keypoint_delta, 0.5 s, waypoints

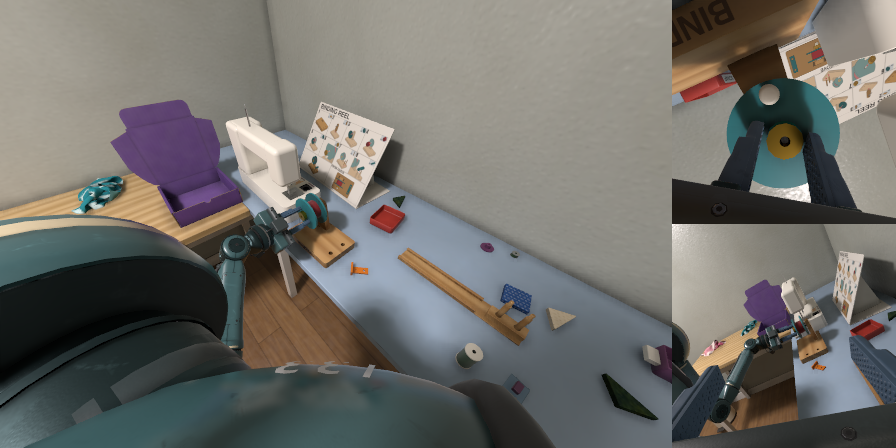R 394 183 64, -69 7 72, 71 27 65, 110. L -102 429 495, 63 16 76, -55 -59 58, 36. Base. Head 32 43. Camera 537, 0 68 73, 100 0 0

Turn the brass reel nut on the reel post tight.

R500500500 L478497525539566459543447450 B500500500
